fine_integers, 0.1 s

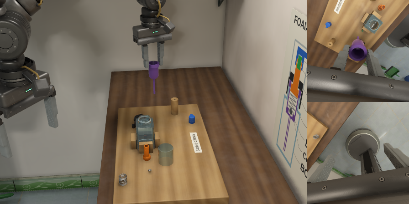R 360 -180 343, 0 0 -100, -42 -91 0, 110. L 549 312 303, 1 1 -100, -86 -50 -1, 38. Base. Camera 682 -754 738, -11 87 -47, 99 11 -3
35960,-18003,34303,30654,-6800,27,11000,54853,31184,30276,-27155,15615,-20,3769,0,0,0

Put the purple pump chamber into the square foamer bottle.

35995,-17978,34278,30653,-6799,25,11000,53136,26421,27560,-26808,16364,-69,3297,-18,0,2
